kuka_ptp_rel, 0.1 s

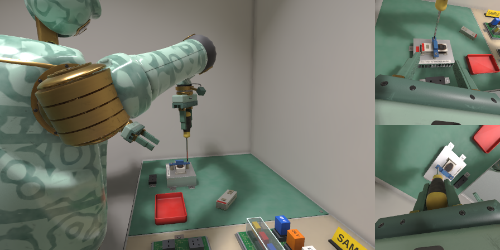R joints 119 -8 -109 59 -94 100 104, 533 65 218, 1 -2 -100, -96 -30 0, 29. L joints 14 44 -12 140 76 -75 -160, 433 153 147, 55 -62 -56, -75 -67 0, 70. Torso joints 283. Base. Camera -23 -586 388, 64 74 -19, 75 -66 -3

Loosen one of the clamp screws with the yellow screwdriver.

R: PTP_REL {A1 0.03, A2 0.30, A3 0.03, A4 0.40, A5 0.29, A6 -0.46, A7 -12.36}
R: GRIP(0.3)
L: PTP_REL {A1 -0.02, A2 0.01, A3 0.03, A4 -0.03, A5 0.03, A6 0.04, A7 -0.05}
